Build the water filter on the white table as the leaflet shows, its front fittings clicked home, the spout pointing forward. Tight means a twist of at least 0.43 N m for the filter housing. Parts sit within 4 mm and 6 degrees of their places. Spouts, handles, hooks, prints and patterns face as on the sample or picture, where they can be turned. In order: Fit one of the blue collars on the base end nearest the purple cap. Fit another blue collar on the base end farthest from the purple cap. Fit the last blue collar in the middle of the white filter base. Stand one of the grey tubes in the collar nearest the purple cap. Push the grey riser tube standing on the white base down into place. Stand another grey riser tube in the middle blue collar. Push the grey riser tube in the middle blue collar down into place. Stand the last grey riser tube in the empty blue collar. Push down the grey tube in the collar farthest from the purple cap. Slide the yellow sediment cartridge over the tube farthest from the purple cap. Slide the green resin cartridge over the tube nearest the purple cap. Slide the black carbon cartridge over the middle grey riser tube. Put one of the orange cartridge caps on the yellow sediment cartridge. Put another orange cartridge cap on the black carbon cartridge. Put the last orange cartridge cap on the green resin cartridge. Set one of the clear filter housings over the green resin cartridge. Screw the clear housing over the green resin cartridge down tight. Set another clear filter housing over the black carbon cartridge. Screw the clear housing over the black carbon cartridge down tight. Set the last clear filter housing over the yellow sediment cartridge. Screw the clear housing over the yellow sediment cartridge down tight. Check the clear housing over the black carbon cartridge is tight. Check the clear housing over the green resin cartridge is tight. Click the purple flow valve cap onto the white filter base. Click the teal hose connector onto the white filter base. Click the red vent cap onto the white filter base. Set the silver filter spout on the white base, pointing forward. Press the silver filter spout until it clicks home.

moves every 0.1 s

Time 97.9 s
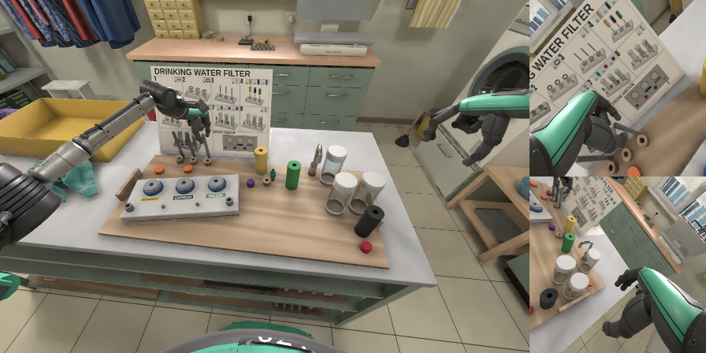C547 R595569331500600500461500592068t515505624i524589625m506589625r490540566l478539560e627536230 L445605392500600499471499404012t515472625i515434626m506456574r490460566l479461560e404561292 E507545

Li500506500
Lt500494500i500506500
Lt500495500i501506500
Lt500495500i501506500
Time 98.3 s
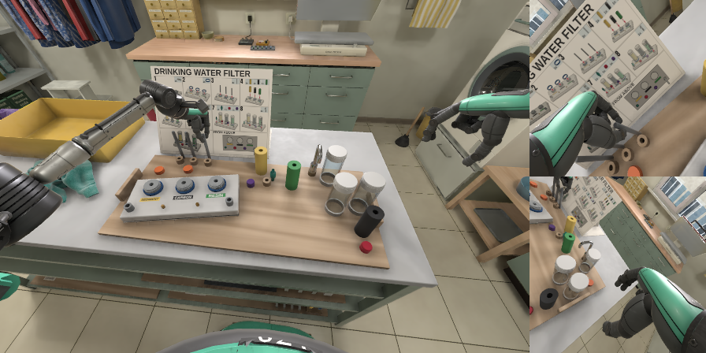C547 R595570331500600500461500592068t515505624i524589625m506589625r490540566l478539560e627536230 L445605392500600499471499404001t515465625i516441626m506456574r490460566l479461560e404561292 E507545

Lt500495500i501507500
Lt501496498i501505498
Lt501491496i501510496m500500498r500499498l500500498
Lt502485494i503514494m500500497r500500497l501500497
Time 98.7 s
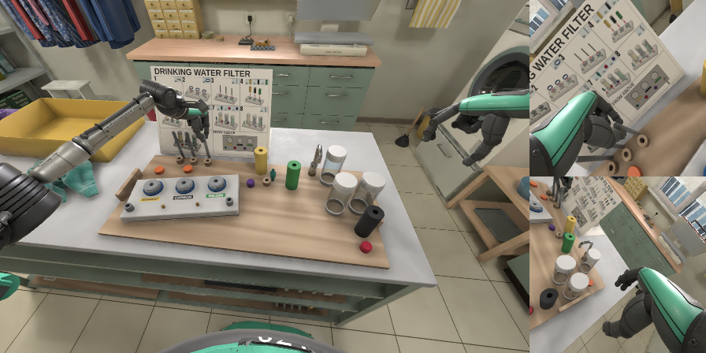C547 R595570331500600500461500592068t515505624i524589625m506589625r490540566l478539560e627536230 L445605392500600499471499404000t515464624i516444626m506456573r490460565l479461559e404561292 E507545

L500499500m500500497
L500491500t501485495i502514495m500500497r500500497l501499497
L500482500m500500497r500500497
L499479500t502486495m500500497l500500498
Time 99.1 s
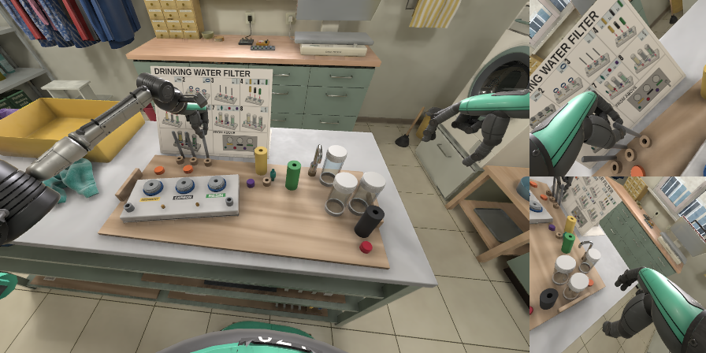C547 R595569331500600500461500592068t515505624i524589625m506589625r490540566l478539560e627536230 L445600392500600500471500404000t514463624i516444626m506456569r490460561l479460555e403560292 E507545

L500481500t503486495m500500497r500500497l500500498
L500488500
Lt503490497i501510496m500500497r500499497l500499498
Lt503494499i501506498m500500497l500499498
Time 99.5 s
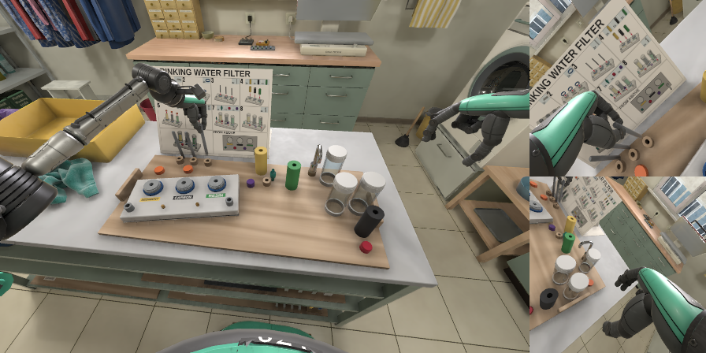C547 R595570331500600500461500592068t515505624i524589625m506589625r490540566l478539560e627536230 L445596392500600499471499404000t514463624i516443626m506456566r490459558l479460553e403559293 E507545

hold
L501498498500499500500r499498499
L504489489500494500500t501492498
L508481478501489500500e486494491
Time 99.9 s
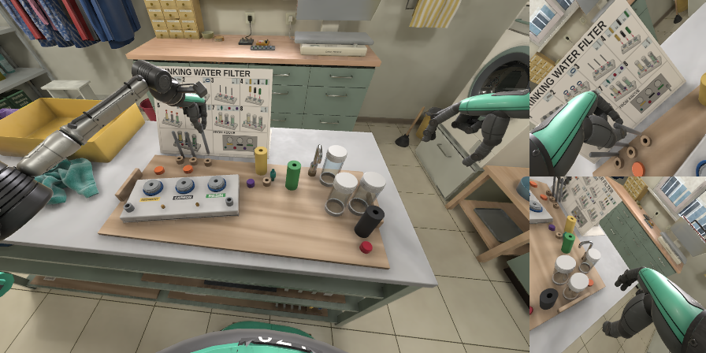C547 R595570331500600500461500592068t515505624i524589625m506589625r490540566l478539560e627536229 L446593389500600500477500403000t516464625i516443626m506456565r490458557l478459552e402558292 E507545

L512480466501486499500t501491497i501508497e481494486
L516483456501484499500t501490497i501509497m500499499l500499500
L518487452501483499500t502489496i502511496r500500499
L519490453501482499500t501488496i502512496l500499499
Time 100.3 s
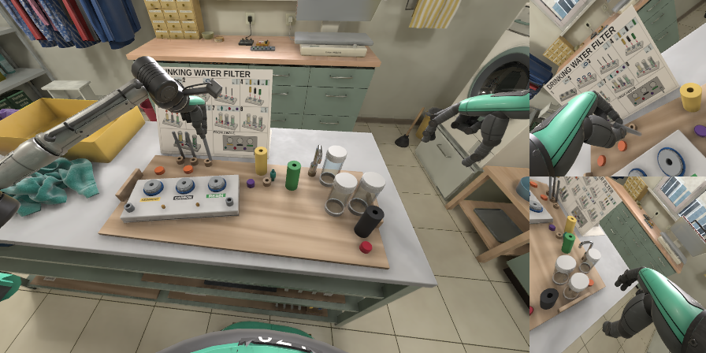C547 R595570331500600500461500592068t515505624i524589625m506589625r490540566l478539560e627536230 L453586371501600503501503400000t516463624i516443626m506455564r490458557l478458552e395557286 E507545

L517496456501483500500t501486495i502514495m500500499r500499499
L515502460501485500500
L511509472500489500500t502486495
L506514484500492500500
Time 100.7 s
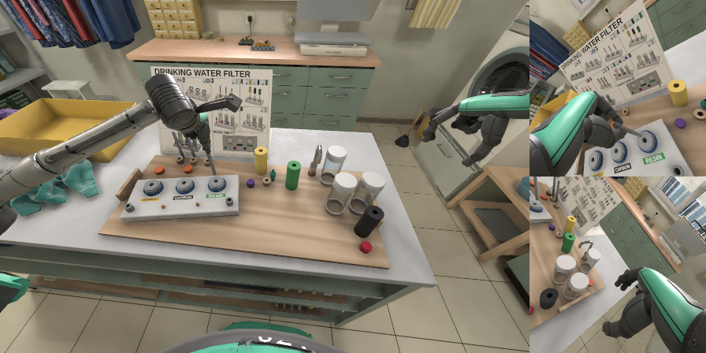C547 R595570331500600500461500592068t515505624i524589625m506589625r490540566l478539560e627536230 L459588356500600505521505402000t515463624i516443626m506455563r490457556l478458551e393559284 E507545

L502510494499495500500t502488496i502512495
L501504498t501493498i501508497
Lt501495499i501507498
Lm500500501r500501501l501501501
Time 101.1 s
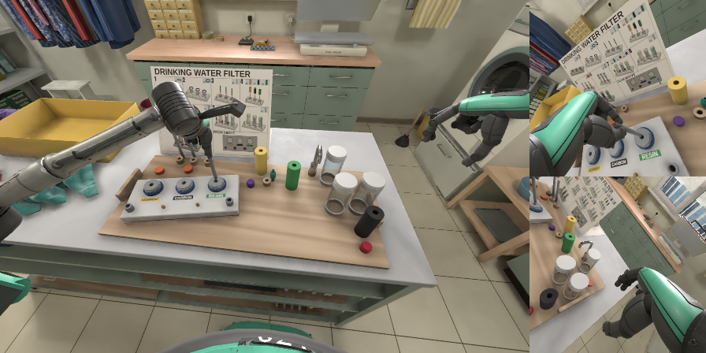C547 R595570331500600500461500592068t515505624i524589625m506589625r490540566l478539560e627536230 L460590355500600505524504403000t515464625i516443626m506455563r490457556l478458551e394561284 E507545

L500500500t501494498i501507498
L500502499m500500502
L499505499
L499505499
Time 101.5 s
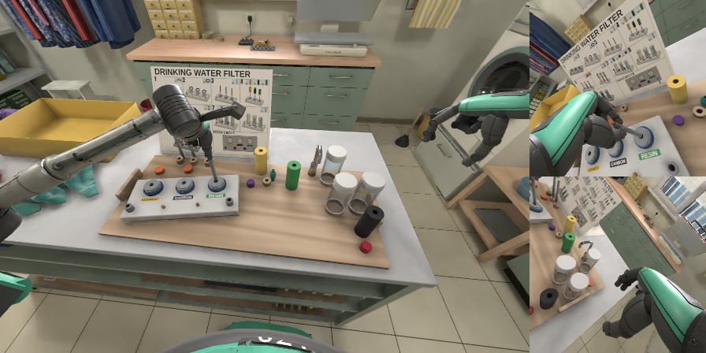C547 R595570331500600500461500592068t515505624i524589625m506589625r490540566l478539560e627536230 L459592355500600505524504403000t515464624i516443626m507455565r490458557l479459552e394561283 E507545

L499504499
L500504500
L500504500
L500503500
